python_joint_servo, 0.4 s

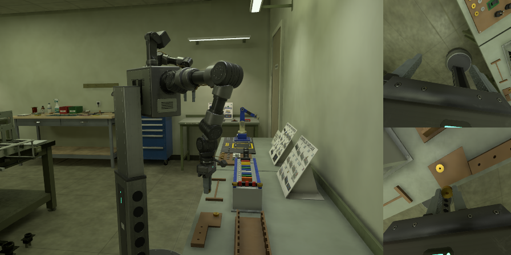R joints -15 99 -84 122 11 -23 -38, 41 -547 135, 0 0 -100, -83 -56 1, 24. L joints 131 40 -130 101 -73 28 144, 520 362 478, 0 0 -100, 0 -100 0, 110. Torso joints 927. Base. Camera -685 -1577 605, 53 84 -15, 84 -54 -2
right.servo_j([-0.270, 1.720, -1.473, 2.125, 0.186, -0.406, -0.655])
right.gripper.move(0.024)
left.servo_j([2.293, 0.697, -2.276, 1.758, -1.279, 0.487, 2.510])
left.gripper.move(0.110)
torso.move(0.927)
base.move(0.000, 0.000, 0.000)

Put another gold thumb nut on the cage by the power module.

right.servo_j([-0.211, 1.810, -1.204, 2.318, -0.164, -0.503, -0.764])
right.gripper.move(0.000)
left.servo_j([2.294, 0.696, -2.275, 1.758, -1.279, 0.488, 2.511])
